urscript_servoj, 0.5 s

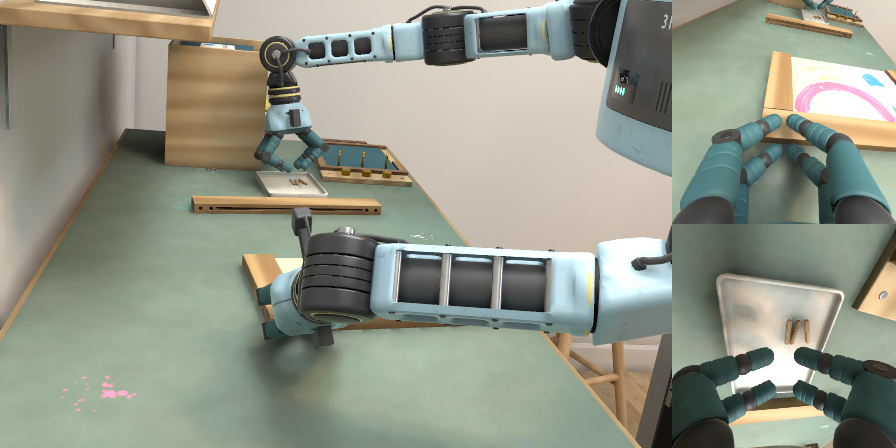R joints 72 53 -81 42 -88 91 -27, 496 -493 28, -19 14 -97, -95 -28 14, 16, tips 18 -16 109, 19 16 109, -19 16 109, -19 -16 109. L joints 43 37 -50 69 -69 65 -163, 542 109 29, 5 -84 -54, -98 -15 14, 4, tips 19 10 131, 19 -10 131, -19 -9 131, -19 10 131. Torso joints 672. Base. Camera 641 898 396, -16 -94 -31, -99 13 10
servoj([1.2528, 0.9274, -1.4075, 0.7415, -1.5274, 1.5802, -0.4744]) # right
rq_move(218) # right
set_thumb([0.018, -0.016, 0.109]) # right
set_index([0.019, 0.016, 0.109]) # right
set_middle([-0.019, 0.016, 0.109]) # right
set_ring([-0.019, -0.016, 0.109]) # right
servoj([0.7444, 0.6446, -0.8789, 1.2073, -1.1967, 1.1360, -2.8390]) # left
rq_move(246) # left
set_thumb([0.019, 0.010, 0.131]) # left
set_index([0.019, -0.010, 0.131]) # left
set_middle([-0.019, -0.009, 0.131]) # left
set_ring([-0.019, 0.010, 0.131]) # left
set_torso([0.672])
set_base([0.000, 0.000, 0.0000])

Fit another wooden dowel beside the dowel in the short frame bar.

servoj([1.2115, 0.8576, -1.4009, 0.6163, -1.5093, 1.5303, -0.4458]) # right
rq_move(217) # right
set_thumb([0.018, -0.016, 0.110]) # right
set_ring([-0.019, -0.015, 0.109]) # right
servoj([0.7447, 0.6419, -0.8801, 1.2029, -1.1972, 1.1371, -2.8403]) # left
rq_move(247) # left
set_middle([-0.019, -0.012, 0.132]) # left
set_base([0.000, 0.000, -0.0003])
